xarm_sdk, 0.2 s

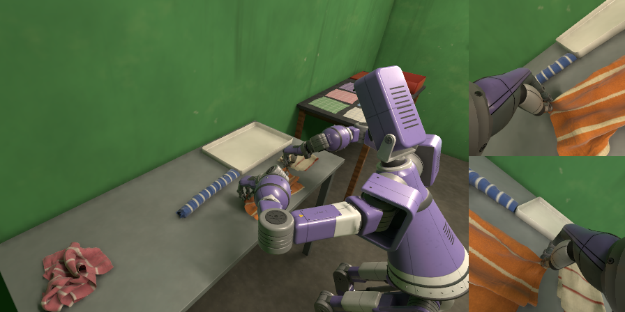R 534 -112 908, 13 0 -99, 99 1 13, 0, tips 14 40 125, 21 51 126, 3 49 125, -13 47 122. L 532 199 909, 13 0 -99, -99 -1 -13, 0, tips 14 -39 124, 22 -48 125, 3 -48 124, -13 -47 121. Base. Camera 18 922 1702, 53 -64 -56, -75 -66 5
right.set_servo_cartesian([534.1, -111.6, 907.8, 172.4, 0.0, 90.5])
right.set_gripper_position(0)
right.move_thumb(14.2, 40.1, 124.9)
right.move_index(20.8, 50.6, 125.7)
right.move_middle(3.2, 48.6, 124.7)
right.move_ring(-12.8, 47.2, 122.0)
left.set_servo_cartesian([531.8, 198.6, 908.9, -172.5, 0.0, -89.6])
left.set_gripper_position(0)
left.move_thumb(13.6, -39.1, 124.3)
left.move_index(21.8, -48.0, 125.0)
left.move_middle(2.7, -48.0, 124.3)
left.move_ring(-12.7, -47.1, 121.2)
base.move(0.0, 0.0, 0.0)

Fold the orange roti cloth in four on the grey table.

right.set_servo_cartesian([550.5, -110.9, 896.3, 171.1, 0.1, 90.5])
right.set_gripper_position(4)
right.move_thumb(19.7, 75.1, 106.9)
right.move_index(19.0, 29.3, 115.3)
right.move_middle(4.7, 40.3, 120.1)
left.set_servo_cartesian([548.7, 199.0, 896.8, -170.6, 0.0, -89.3])
left.move_thumb(19.5, -71.7, 108.2)
left.move_index(18.1, -28.0, 115.2)
left.move_middle(4.9, -40.0, 120.5)
left.move_ring(-12.7, -47.9, 121.1)
base.move(0.0, 0.2, 0.0)
